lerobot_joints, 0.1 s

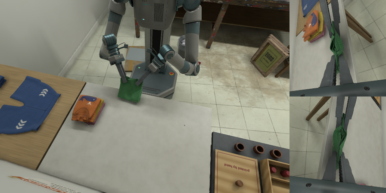R joints 31 15 -22 129 -143 101 -52, 595 -67 98, 53 47 -71, 80 0 59, 8. L joints 33 16 -28 127 -140 92 -47, 595 19 98, 49 -56 -66, -80 0 -60, 8. Torso joints 645. Base. Camera 1138 225 875, -50 -15 -85, -26 97 -2
{"right_j1.pos": 30.8, "right_j2.pos": 14.9, "right_j3.pos": -22.0, "right_j4.pos": 129.1, "right_j5.pos": -142.6, "right_j6.pos": 101.3, "right_j7.pos": -51.5, "right_grip.pos": 6, "left_j1.pos": 32.7, "left_j2.pos": 16.3, "left_j3.pos": -28.3, "left_j4.pos": 126.6, "left_j5.pos": -139.5, "left_j6.pos": 92.4, "left_j7.pos": -47.4, "left_grip.pos": 7, "t1.pos": 644.7, "forward.pos": 0.0, "left.pos": 0.0, "turn_left.pos": 0.0}

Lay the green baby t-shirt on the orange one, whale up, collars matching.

{"right_j1.pos": 39.5, "right_j2.pos": 15.7, "right_j3.pos": -22.5, "right_j4.pos": 125.6, "right_j5.pos": -131.8, "right_j6.pos": 109.4, "right_j7.pos": -42.9, "right_grip.pos": 3, "left_j1.pos": 40.4, "left_j2.pos": 15.7, "left_j3.pos": -28.2, "left_j4.pos": 124.0, "left_j5.pos": -130.3, "left_j6.pos": 100.7, "left_j7.pos": -39.2, "left_grip.pos": 5, "t1.pos": 644.6, "forward.pos": -0.2, "left.pos": -0.1, "turn_left.pos": 0.0}
